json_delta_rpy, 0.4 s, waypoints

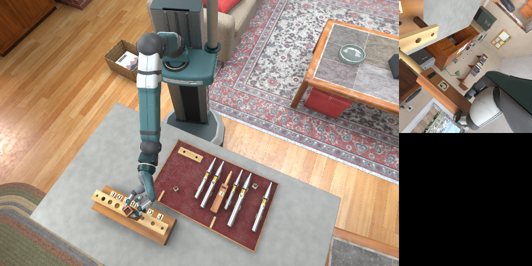R 822 9 300, 83 -56 -5, 56 83 -3, 13, tips 14 28 124, 15 66 125, 6 45 62. Base. Camera 909 312 1154, -44 -12 -89, -16 99 -5

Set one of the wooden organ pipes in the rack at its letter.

{"arm": {"position": {"x": -0.5, "y": -0.4, "z": -17.3}, "grip": 0.00, "thumb": {"thumb_x": 0.3, "thumb_y": 11.0, "thumb_z": -3.1}, "index": {"index_x": 1.5, "index_y": -10.5, "index_z": -2.7}, "middle": {"middle_x": 0.0, "middle_y": 0.0, "middle_z": -0.1}}}
